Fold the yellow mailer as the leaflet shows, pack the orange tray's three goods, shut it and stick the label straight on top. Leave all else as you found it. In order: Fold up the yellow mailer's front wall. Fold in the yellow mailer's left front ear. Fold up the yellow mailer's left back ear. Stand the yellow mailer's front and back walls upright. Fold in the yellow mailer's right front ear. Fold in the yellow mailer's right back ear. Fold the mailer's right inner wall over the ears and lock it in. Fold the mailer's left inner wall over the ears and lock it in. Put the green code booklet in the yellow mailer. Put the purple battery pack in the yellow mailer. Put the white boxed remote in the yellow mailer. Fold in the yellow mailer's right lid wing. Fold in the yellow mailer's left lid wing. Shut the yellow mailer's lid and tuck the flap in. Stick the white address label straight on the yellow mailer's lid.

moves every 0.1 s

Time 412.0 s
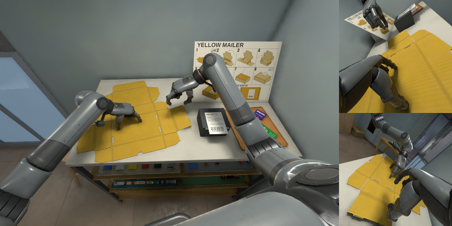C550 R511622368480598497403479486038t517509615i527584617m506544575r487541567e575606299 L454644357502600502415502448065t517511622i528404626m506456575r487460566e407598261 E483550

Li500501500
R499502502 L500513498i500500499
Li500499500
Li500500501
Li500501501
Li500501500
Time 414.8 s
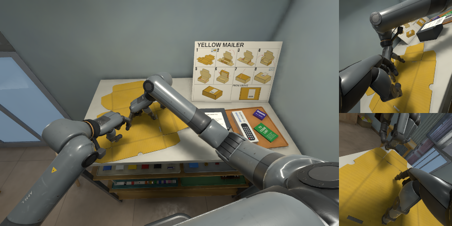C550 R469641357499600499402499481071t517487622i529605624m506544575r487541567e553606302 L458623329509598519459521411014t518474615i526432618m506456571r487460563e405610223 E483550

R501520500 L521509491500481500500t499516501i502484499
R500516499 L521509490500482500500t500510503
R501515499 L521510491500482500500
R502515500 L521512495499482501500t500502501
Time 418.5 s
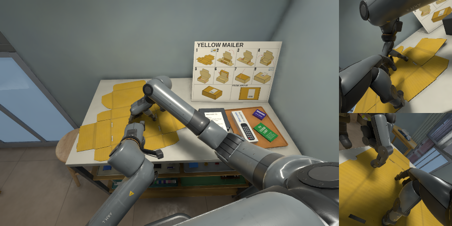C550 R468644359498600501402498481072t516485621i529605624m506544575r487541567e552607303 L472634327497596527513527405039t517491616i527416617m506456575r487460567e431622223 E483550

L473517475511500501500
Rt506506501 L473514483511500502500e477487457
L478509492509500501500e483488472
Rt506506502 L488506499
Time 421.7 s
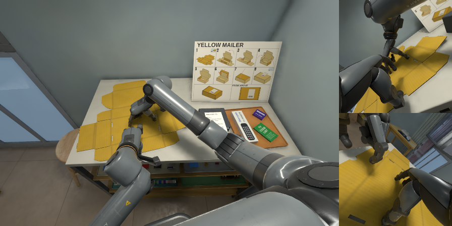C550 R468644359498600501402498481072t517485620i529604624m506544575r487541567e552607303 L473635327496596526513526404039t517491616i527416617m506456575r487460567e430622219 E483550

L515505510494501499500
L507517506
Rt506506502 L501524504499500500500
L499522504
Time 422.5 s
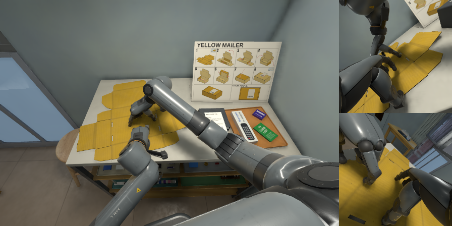C550 R468644359498600501402498481072t517485621i529603624m506544575r487541567e552607303 L476644332497598521513521403039t517491615i527416617m506456575r487460567e433623225 E483550

Rt506507502 L497504512
L498504509
hold
Lt500501501
Rt506506501
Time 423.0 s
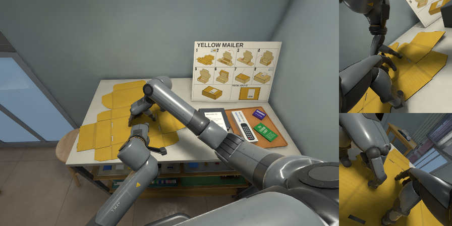C550 R468644359498600501402498481072t517485621i529604624m506544575r487541567e552607303 L476644334497598520513521403039t517491615i527416617m506456575r487460567e433623227 E483550

hold
hold
Rt506507502 L498503504
L498502505
L498500505
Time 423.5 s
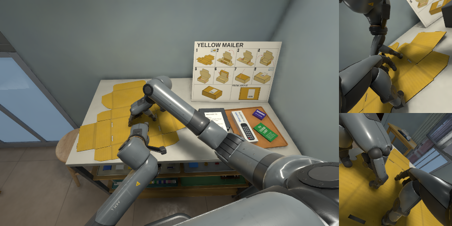C550 R468644359498600501402498481072t517485620i529604624m506544575r487541567e552607303 L475644335497598520513520403040t517492616i527416617m506456575r487460567e433623227 E483550

L498497505
L499495504
L500493504t500499500
L499489506
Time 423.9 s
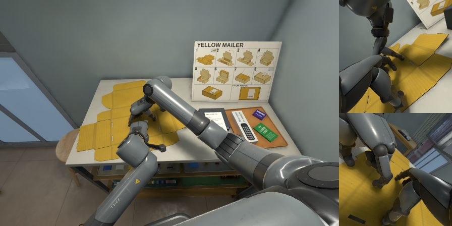C550 R468644359498600501402498481072t517485621i529604624m506544575r487541567e552607303 L475641336497598521513521403040t517492616i527416617m506456575r487460567e433623229 E483550

L498485508
L497484511
L497486512
L498491509
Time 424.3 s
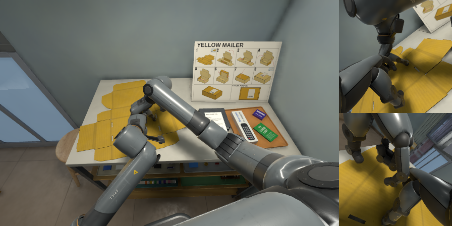C550 R468644359498600501402498481072t517485621i529604624m506544575r487541567e552607303 L474634340497598521513521403039t517491616i527416617m506456575r487460567e434622233 E483550

L499495502
L502497491
L503499481
L498504477503500500500e489501474
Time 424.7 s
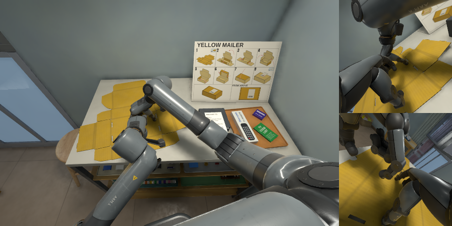C550 R468644359498600501402498481072t517485621i529604624m506544575r487541567e552607303 L475633334497598522513522403039t517491616i527416617m506456575r487460567e434622231 E483550

L489510476506501501500
L479514477509501501500
L473515480511500501500
L475512487510500501500
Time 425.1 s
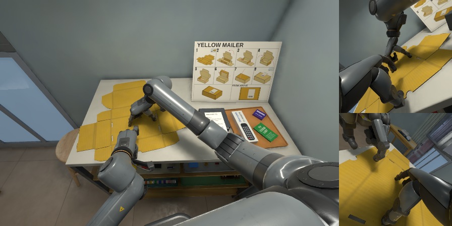C550 R468644359498600501402498481072t517485621i529604624m506544575r487541567e552607303 L466638324496593535512536407039t517491616i527416617m506456575r487460567e425620212 E483550

Rt505507502 L481509494508500501500
L490505499
L497503501
hold
hold
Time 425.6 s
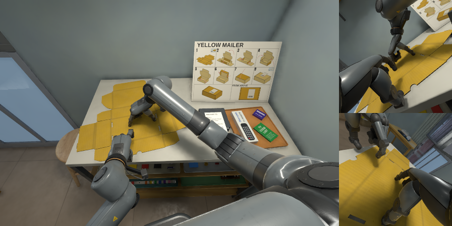C550 R468644359498600501402498481072t517485621i529604624m506544575r487541567e552607303 L462639323495591540511541409039t517491616i527416617m506456575r487460567e422618205 E483550

hold
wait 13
L507498505497500499500
L516494508493500499500
L525490512490500499500
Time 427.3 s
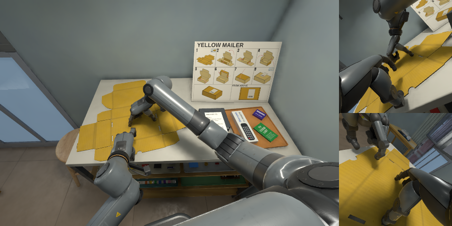C550 R468644359498600501402498481072t517485621i529604624m506544575r487541567e552607303 L465638325496593536512536408039t517491616i527416617m506456575r487460567e424620210 E483550

L530488514488500499500e521510542
Rt504506502 L526492511489500499500e520507537
L517500508492500499500e515503523
L508511506
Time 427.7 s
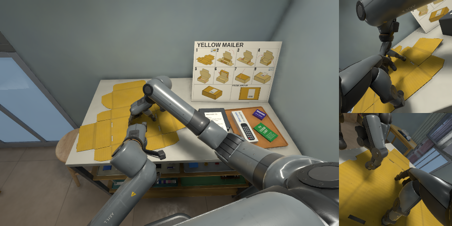C550 R468644358498600501402498481072t517485621i529603624m506544575r487541567e552607303 L476635328497598522513522403039t517491616i527416617m506456575r487460567e432623224 E483550

Rt504506501 L503520505
L500522504499499500500
L499519503
Rt505507502 L499513504500500500500
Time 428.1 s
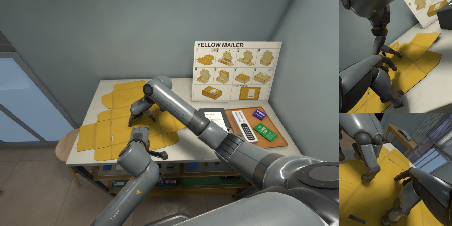C550 R468644359498600501402498481072t517485620i529604624m506544575r487541567e552607303 L477643329497598520513520403039t517491616i527416617m506456575r487460567e433623223 E483550

L498508506
L497503509
L497503512
L496504514t499497499
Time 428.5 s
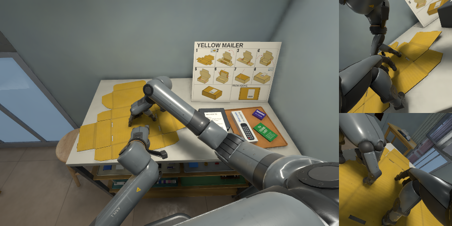C550 R468644359498600501402498481072t516485621i529603624m506544575r487541567e552607304 L476644332497598520513520403044t518496617i527416617m506456575r487460567e433623225 E483550

Rt505507502 L496504514
L496505513t499492498
Rt506507502 Lt499489497
Lt499486497
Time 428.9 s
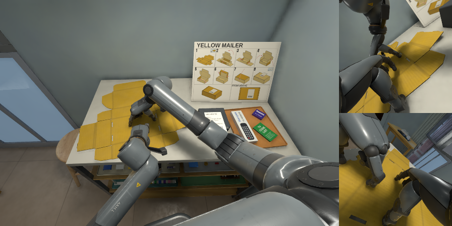C550 R468644359498600502402498481071t515486621i529603624m506544575r487541567e552607304 L476644334498598519513519403048t518500617i527416617m506456575r487460567e433623228 E483550

Lt499485496
Rt507506502 Lt499483496
L496504510t499484495
L496501509t498485495
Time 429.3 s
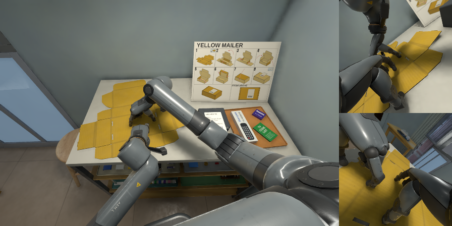C550 R468644359497600501402498482069t517487621i528600625m506544575r487541567e552607304 L476644334498598519513519403041t518493616i527416617m506456575r487460567e433623227 E483550

L496498508
L496495509
L496492510t498487495
Rt506504501 L496488512
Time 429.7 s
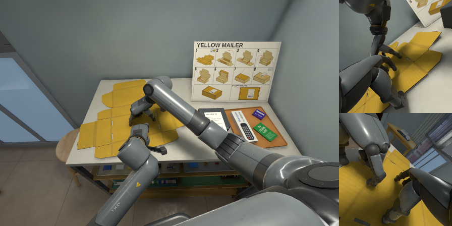C550 R468644359497600501402498482068t517487621i528600625m506544575r487541567e552607303 L476643334497598519513519403040t518493616i527416617m506456575r487460567e433623228 E483550

L495485514t497487495
L496485515t499495499e497498514
L497485512t501507503
L497486511t501510504
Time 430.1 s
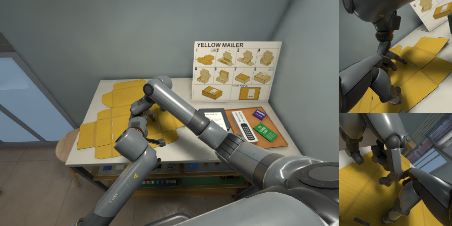C550 R468644359497600501402498481068t518487621i528600625m506544575r487541567e552607303 L474635338497598520513521403031t516484613i527416617m506456575r487460567e433622232 E483550

L498490507t501508503
L501495497
Rt505504501 L502500486
L498504478502501500500
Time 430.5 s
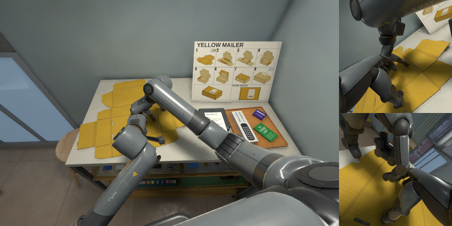C550 R468644359497600501402498481068t518487621i528600625m506544575r487541567e552607303 L474632336497598521513521403039t517491616i527416617m506456575r487460567e433622232 E483550

L491508475505501501500
Rt504504501 L481514475509500501500
L474516477512500501500e473490448
L474513485511501501500
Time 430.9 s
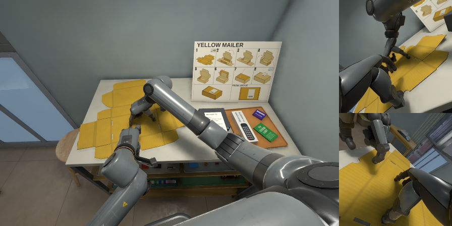C550 R468644359497600501402498481068t518487621i528600625m506544575r487541567e552607303 L467637325496594533512534407039t517491616i527416617m506456575r487460567e425620213 E483550

L479510493508501501500
L488506499504500500500
hold
hold
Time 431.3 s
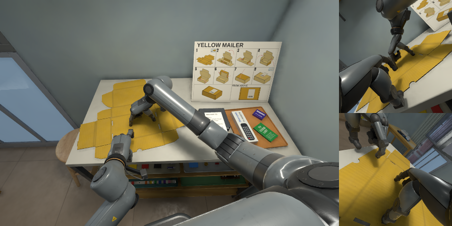C550 R468644359497600501402497481068t517487621i528600625m506544575r487541567e552607303 L462639323495591540511541409039t517491616i527416617m506456575r487460567e421618205 E483550

hold
hold
hold
Rt504504501
hold
hold
Rt503505501
hold
hold
hold
hold
hold
hold
hold
hold
hold
hold
hold
hold
hold
hold
hold
hold
hold
hold
hold
Rt503505501
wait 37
Rt502505501
hold
hold
hold
hold
hold
Rt503505501 L499502503497500500500
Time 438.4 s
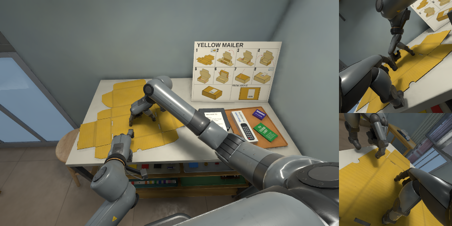C550 R468644359497600501402498482068t517487621i528600625m506544575r487541567e552607303 L462639323495591540511541409039t517491616i527416617m506456575r487460567e421618205 E483550

L499504505493500499500
L498506507490500499500
L498507508488500499500
L498507508489500499500
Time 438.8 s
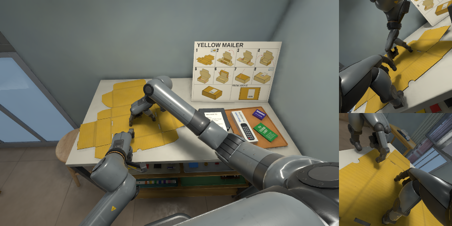C550 R468644359497600501402498482068t517487621i528600625m506544575r487541567e552607303 L461642325497596528512528405039t517491616i527416617m506456575r487460567e421619212 E483550

L499507506492500499500
L499507505
L498508505
L498506506499500500500
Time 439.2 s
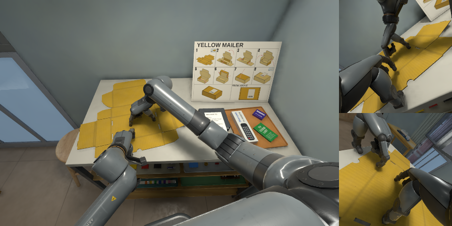C550 R468644359497600501402498482068t517487621i528600625m506544575r487541567e552607303 L461644326498598521512521403039t517491616i527416617m506456575r487460567e421619216 E483550

L498503508
L497502509
L497502509
hold
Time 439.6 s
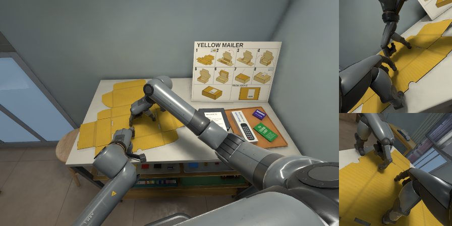C550 R468644359497600501402498482068t517487621i528600625m506544575r487541567e552607303 L460644329498598520512520403041t517494616i527416617m506456575r487460567e421619218 E483550

hold
Lt500497499
Lt500496499
hold
Lt499496499
Lt499495499
hold
Rt504504501
Lt499495499
hold
L498502507t499494499
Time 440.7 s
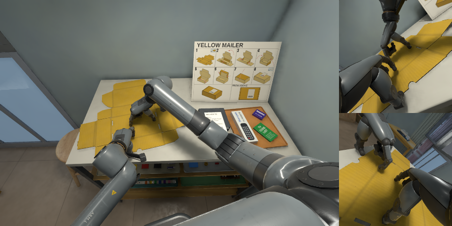C550 R468644359497600501402498482068t517487621i528600625m506544575r487541567e552607303 L460645329498598519512520403040t517493616i527416617m506456575r487460567e421619219 E483550

L498501509
L497500509t499494498
L497499508t499493498
L498497508t499492497
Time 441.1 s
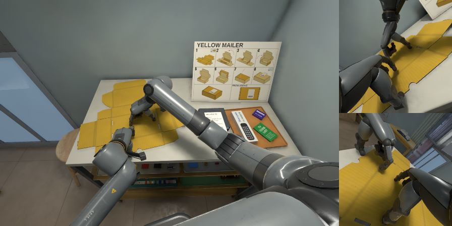C550 R468644359497600501402498482068t517487621i528600625m506544575r487541567e552607303 L460644330498598519512519403042t517494617i527416617m506456575r487460567e421619220 E483550

L498495508t499491497
L498493508
L498494508t499490497
Rt505505501 L498496508t499489496
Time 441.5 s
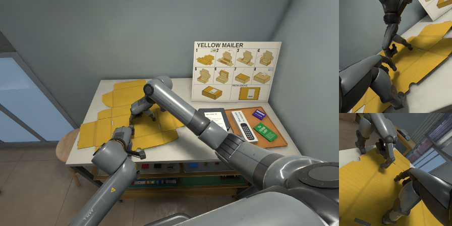C550 R468644359497600501402498482068t517487621i528600625m506544575r487541567e552607303 L460642330498598519512519403042t517494617i527416617m506456575r487460567e421619220 E483550

hold
hold
Rt505504501 Lt500490496
hold
hold
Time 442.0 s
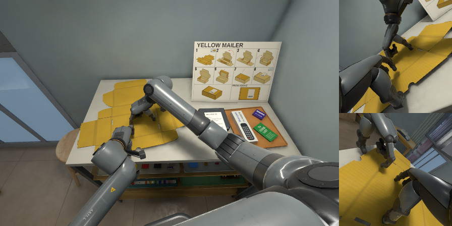C550 R468644359497600501402498482068t517487621i528600625m506544575r487541567e552607303 L460642330498598519512519403040t516493616i527416617m506456575r487460567e421619221 E483550

Lt501490496
hold
Lt501489496
hold
L499498508
L498493510
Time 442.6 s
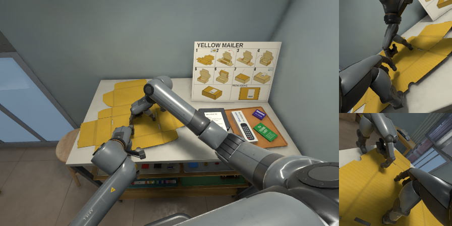C550 R468644360497600501402497482068t517487621i528600625m506544575r487541567e552607303 L460642330497598519512519403040t516492615i527416617m506456575r487460567e421619221 E483550

L497487513
L497485516e496498514
L498487513t500501501
L497487511t500508503
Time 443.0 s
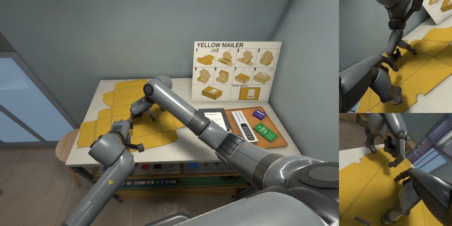C550 R468644359497600501402498482068t517487621i528600625m506544575r487541567e552607302 L459636334497598520512520403030t517483612i527416617m506456575r487460567e420619225 E483550

L497488511t500508503
L498492507t500505502
L500497500
L503502487501500500500
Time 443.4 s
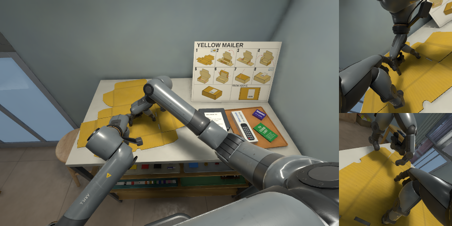C550 R468644359497600501402498482068t517487621i528600625m506544575r487541567e552607303 L458632336497598520512521403039t517491616i527416617m506456575r487460567e420619228 E483550

L505507476503500500500
L505513474509500501500
L505518479513500502500
L503516488512500501500
